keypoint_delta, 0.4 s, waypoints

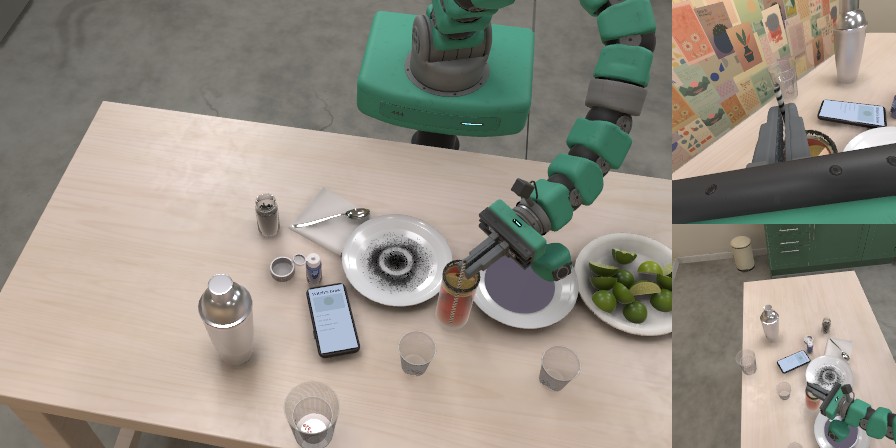R 213 1025 666, -79 18 -59, -60 0 80, 5. Camera 2153, 0 80 59, 100 0 0

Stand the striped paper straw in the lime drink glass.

R500502500503500496498500504
